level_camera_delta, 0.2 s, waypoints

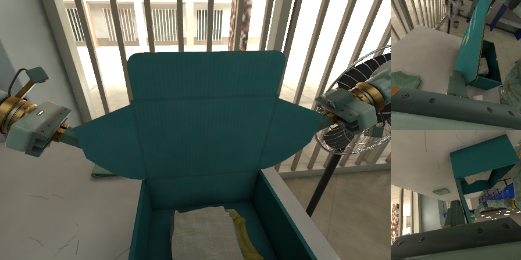R 245 218 367, -82 57 -3, 4 1 -100, 0. L -203 217 312, 80 57 17, 21 0 -98, 0. Base. Head -8 30. Camera 445, 0 50 87, 100 0 0

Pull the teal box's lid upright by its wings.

R501500481499500499500 L504500481500500501500 B500500500
